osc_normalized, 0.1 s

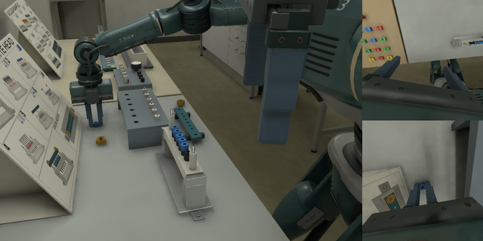R 633 -205 14, 0 0 -100, -94 -34 0, 15. L 273 351 341, 0 0 -100, 0 -100 0, 110. Base. Camera 325 633 458, 7 -89 -46, -100 -7 0

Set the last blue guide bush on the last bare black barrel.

[-0.002, 0.009, 0.050, 0.000, 0.000, 0.000, 0.99, 0.000, 0.000, 0.000, 0.000, 0.000, 0.000, -1.00, 0.000, 0.000, 0.000]
